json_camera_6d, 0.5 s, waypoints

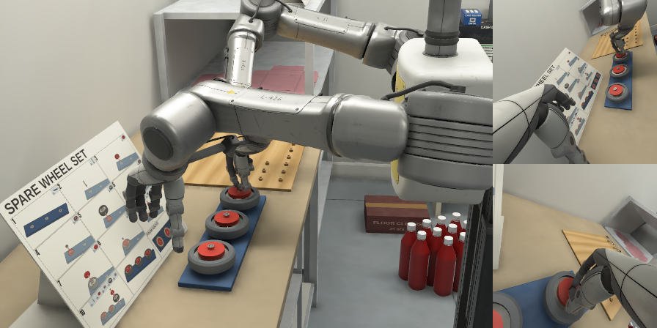R -16 56 1450, 3 92 40, -46 -34 82, 0, tips 18 40 123, 19 62 124, 7 47 72, -11 44 63. L -132 102 955, 3 91 41, 55 33 -77, 104, tips 9 10 133, 25 -112 135, 6 -113 135, -11 -113 131. Base. Camera 708, -4 -91 -41
{"right": {"position": [-0.016, 0.056, 1.450], "rotation": [-0.887, 0.210, -0.411, -0.461, -0.340, 0.820], "gripper": 0.000, "thumb": [0.018, 0.040, 0.123], "index": [0.019, 0.062, 0.124], "middle": [0.007, 0.047, 0.072], "ring": [-0.011, 0.044, 0.063]}, "left": {"position": [-0.132, 0.102, 0.955], "rotation": [0.832, -0.253, 0.493, 0.553, 0.325, -0.767], "gripper": 0.104, "thumb": [0.009, 0.010, 0.133], "index": [0.025, -0.112, 0.135], "middle": [0.006, -0.113, 0.135], "ring": [-0.011, -0.113, 0.131]}, "base": [0.000, 0.000, 0.000]}

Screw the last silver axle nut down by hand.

{"right": {"position": [-0.016, 0.058, 1.450], "rotation": [-0.797, -0.218, 0.563, 0.602, -0.342, 0.721], "gripper": 0.000, "thumb": [0.019, 0.049, 0.120], "index": [0.021, 0.054, 0.120], "middle": [0.007, 0.049, 0.068], "ring": [-0.011, 0.045, 0.061]}, "left": {"position": [-0.132, 0.101, 0.955], "rotation": [0.832, -0.253, 0.493, 0.553, 0.325, -0.767], "gripper": 0.104, "thumb": [0.009, 0.010, 0.133], "index": [0.025, -0.112, 0.135], "middle": [0.006, -0.113, 0.135], "ring": [-0.011, -0.113, 0.131]}, "base": [0.000, 0.000, 0.000]}
